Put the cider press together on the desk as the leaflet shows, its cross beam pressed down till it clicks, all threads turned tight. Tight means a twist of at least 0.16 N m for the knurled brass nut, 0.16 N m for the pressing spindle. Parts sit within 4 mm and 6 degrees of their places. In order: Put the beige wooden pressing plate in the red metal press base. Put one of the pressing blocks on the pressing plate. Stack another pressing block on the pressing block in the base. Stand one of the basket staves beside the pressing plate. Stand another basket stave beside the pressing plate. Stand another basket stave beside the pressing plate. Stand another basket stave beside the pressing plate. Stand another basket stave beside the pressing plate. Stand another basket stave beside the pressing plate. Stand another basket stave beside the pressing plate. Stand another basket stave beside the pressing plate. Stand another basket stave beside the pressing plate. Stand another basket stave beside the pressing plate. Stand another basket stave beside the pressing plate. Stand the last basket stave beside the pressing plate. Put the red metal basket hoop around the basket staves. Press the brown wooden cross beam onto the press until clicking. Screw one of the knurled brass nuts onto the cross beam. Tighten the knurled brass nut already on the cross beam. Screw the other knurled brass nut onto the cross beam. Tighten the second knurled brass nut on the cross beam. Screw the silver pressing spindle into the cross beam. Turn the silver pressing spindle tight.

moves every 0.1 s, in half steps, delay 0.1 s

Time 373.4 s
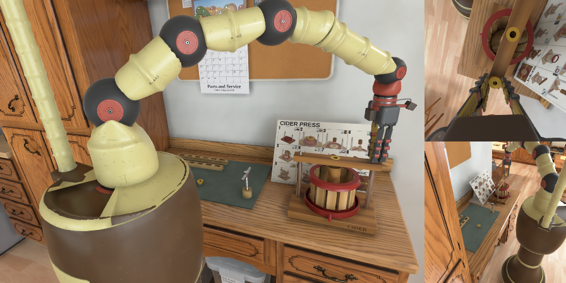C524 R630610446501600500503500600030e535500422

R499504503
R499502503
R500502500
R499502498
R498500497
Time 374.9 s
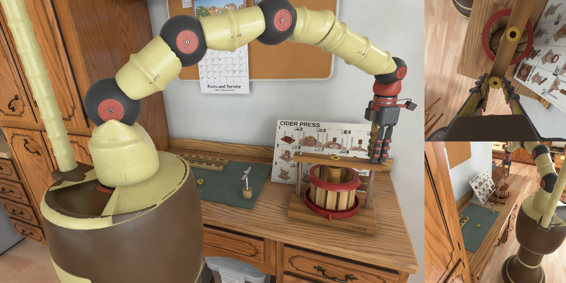C524 R630610446501600500502500600030e535499421

hold
hold
R495494496
hold
R495494496500506500500
R495494496498542501500
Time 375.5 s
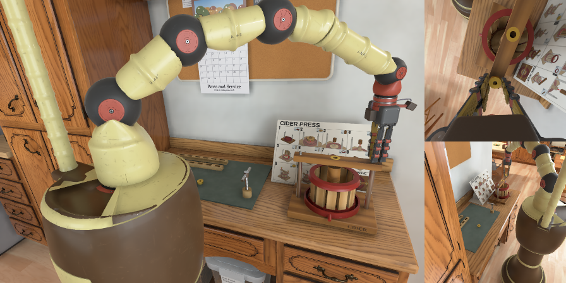C524 R630610446501600500502500600030e535499421

R496494498499580503500
R496494498499598503500
R496494498499602503500
R496494498498602501500
R496494498498602501500
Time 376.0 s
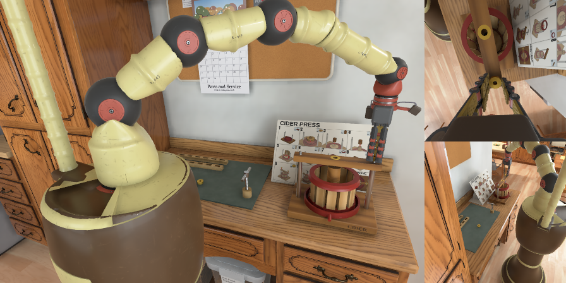C524 R630610446500600501563499578030e535499421

R496494498498602501500
R496494498499602503500
R495494496499602503500
R495494496499602503500
R495494496499600503500
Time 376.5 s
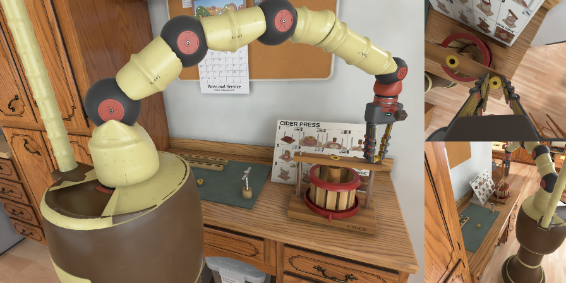C524 R630610446501600501600499496030e535499421

R495494496499600503500
R495494496499602503500
R495494496499602503500
R495494496499602503500
R495494496499594503500
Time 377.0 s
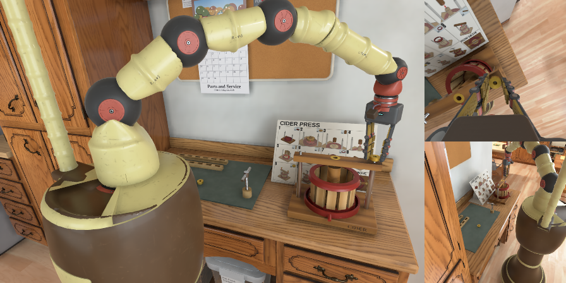C524 R631610446501600500557500418030e535499422

R495494496501560502500
hold
R495494496500504500500
hold
hold
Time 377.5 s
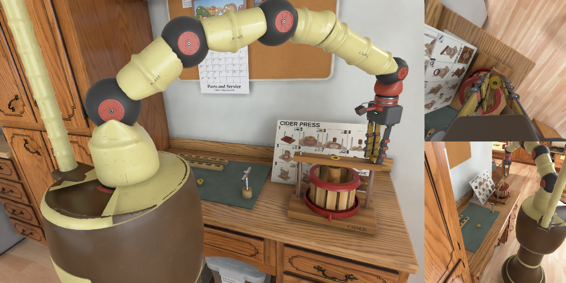C524 R631610445500600500515500401030e535500421

R494496499500500500500
hold
hold
hold
R494496499500500500500
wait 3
R494496499500500500510
R494496499500500500505
hold
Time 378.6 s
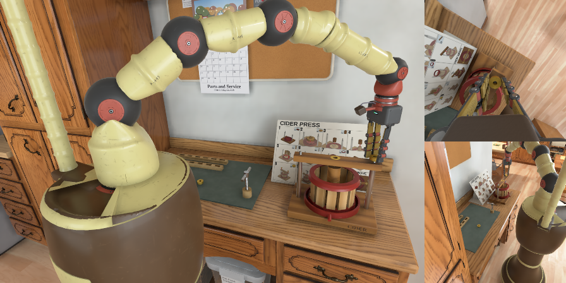C524 R631610445500600500513500401030e535500422

hold
hold
hold
hold
R497496502500498500500
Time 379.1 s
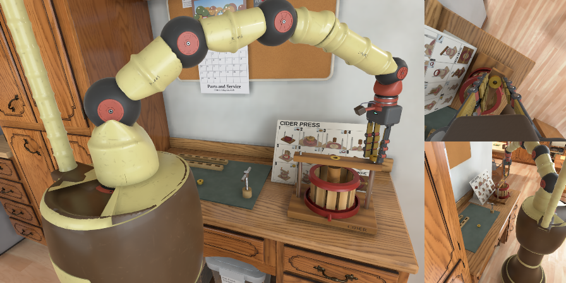C524 R630610445500600500514500401035e535500422

R494494506
R477494505500498500500
R453494497
R453494490
R472492482
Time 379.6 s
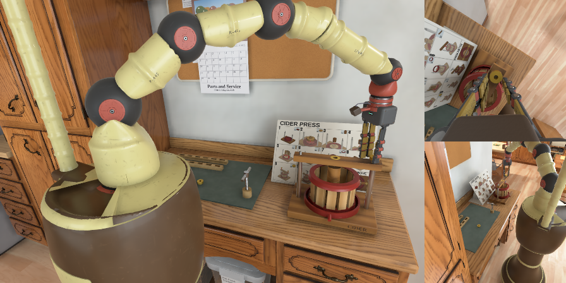C524 R625610446500600500515500401035e533496422

R509496485
R542500495
R560502504
R564500504
R543498508
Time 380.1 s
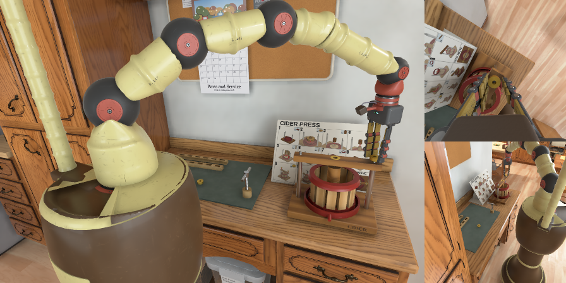C524 R632610445500600500515500401035e536501421

R515496512
R480494510
R451492501
R436492493
R432492491
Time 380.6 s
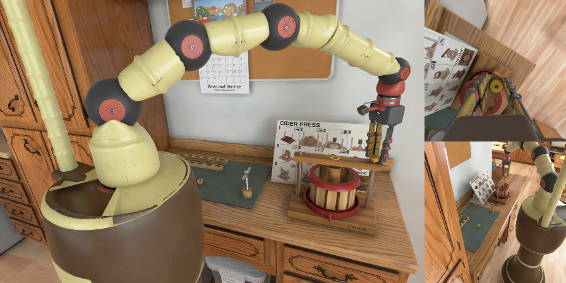C524 R631611446500600500515500401035e536503422

R450492489
R479494482
R515500486
R541502497
R559500503
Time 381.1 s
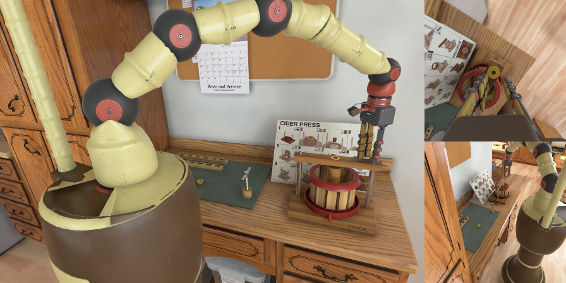C524 R626610444500600500515500401036e533494421

R562500503
R543498508
R515496512
R482494509
R451492501
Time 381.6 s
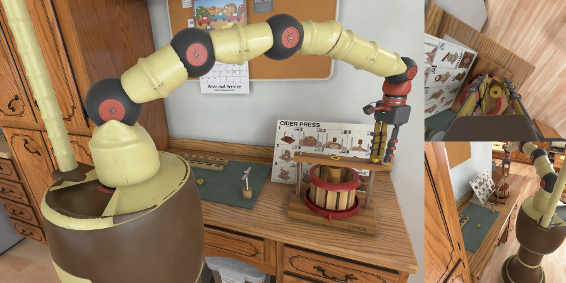C524 R637611447499600500515500401035e539509422

R436492493
R434492493
R450494489
R479496482
R514500484
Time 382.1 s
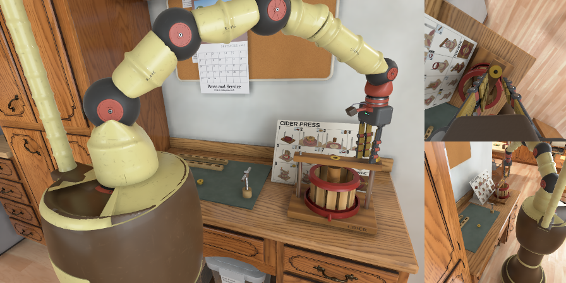C524 R623610445501600500515500401035e532493421

R541500497
R559498503
R562498503
R543498508
R516496511
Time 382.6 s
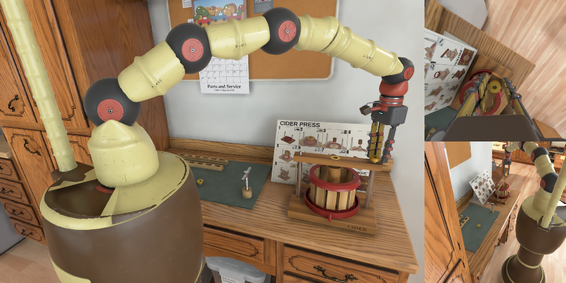C524 R635611446499600500515500401035e538505421

R482494509
R452492503
R436492496
R432492491
R450492489
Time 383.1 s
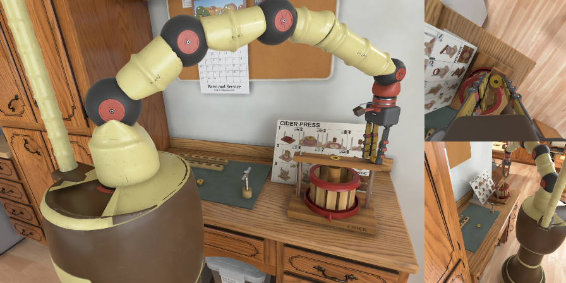C524 R630611446500600500515500401035e535499422

R479496482
R515500486
R543502496
R559500503
R562500503
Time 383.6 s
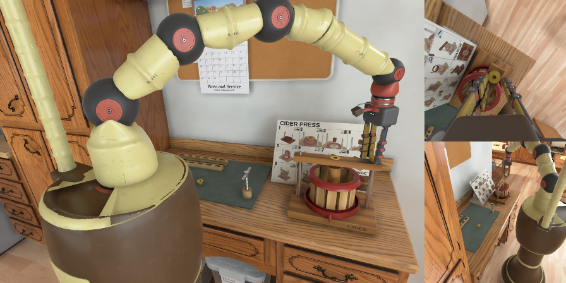C524 R629611445500600500515500401036e534498421

R542498506
R515496512
R482494509
R452492503
R436492493
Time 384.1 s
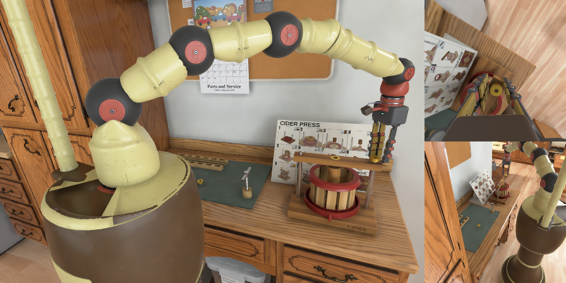C524 R634611447500600500515500401035e538507422

R432492491
R450492489
R478494484
R514498484
R543502496
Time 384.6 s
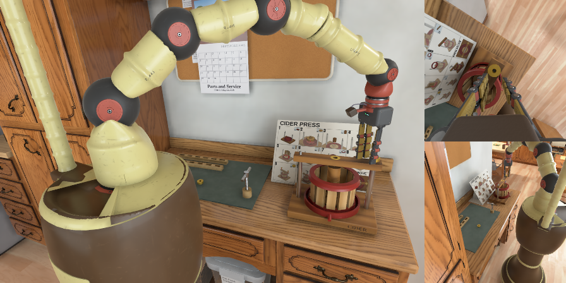C524 R623610444501600500515500401035e532493421

R559500503
R562500503
R543498501
R518496495
hold
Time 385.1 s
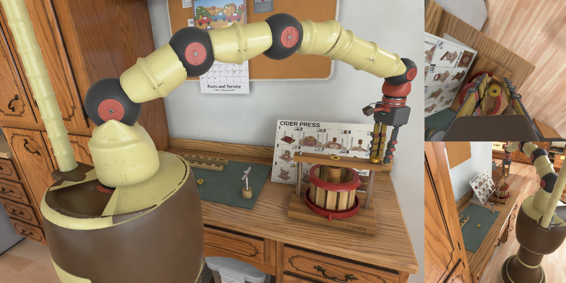C524 R637612446499600500515500401036e539508421

R494492494
hold
R494494502
R494494509
R478494510
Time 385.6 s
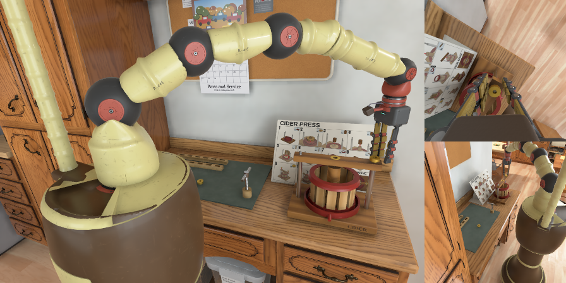C524 R637611446500600500514500401035e539508422

R454494503
R437494495
R432492491
R447492489
R476496482
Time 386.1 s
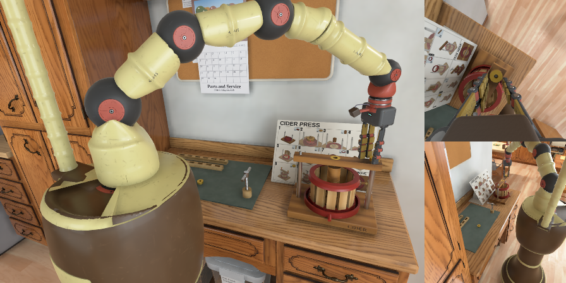C524 R625611446501600500515500401035e533496422

R512500485
R543500496
R559500503
R562498503
R542498506
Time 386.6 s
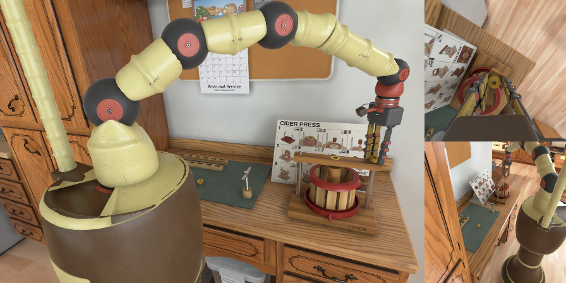C524 R631611445499600500515500401035e536502421

R516496511
R483494506
R452492495
R453490490
R474492493
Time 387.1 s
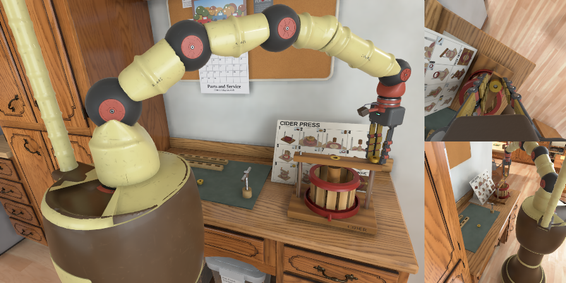C524 R631611446500600500515500401035e537503422

hold
hold
hold
hold
hold
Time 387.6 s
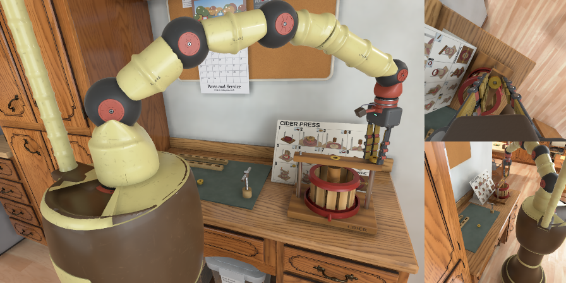C524 R631612445500600500515500401035e536501422

R493490497
hold
R497496499
hold
hold
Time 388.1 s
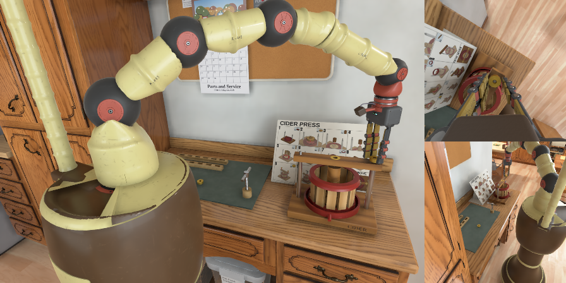C524 R630611445500600500515500401035e535500421

R494494499500500500485
R494494499
hold
hold
hold
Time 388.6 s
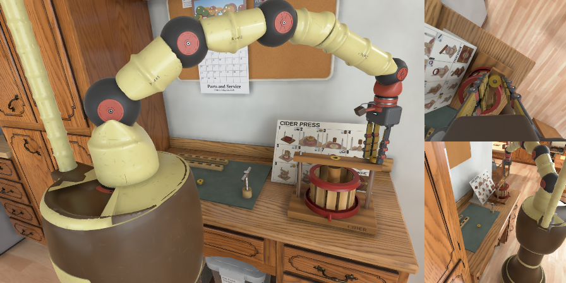C524 R630611445500600500515500401034e535500422

hold
hold
hold
R497496499500510500500
R497496499500546500500
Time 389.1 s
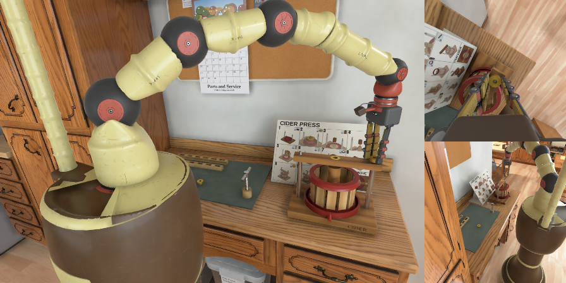C524 R630611445500600500514500401030e535500422

R497496499500582500500
R498496497499598498500
R498496497497602499500
R498496497498602501500
R498496497498602501500
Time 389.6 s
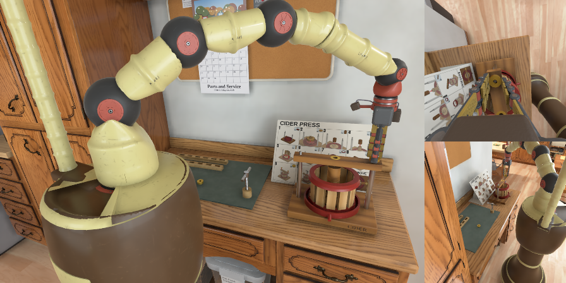C524 R630611446500600500441500419030e535501422

R497496495500602500500
R497496495497602499500
R497496495497602499500
R495496496498602501500
R495496496498602501500
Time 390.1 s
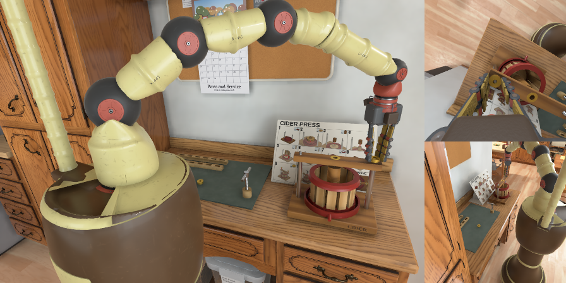C524 R630611446500600500400500499030e535500422

R494496494498602501500
R494496494498602501500
R494496494498592501500
R494496494498556501500
R494494494498520501500
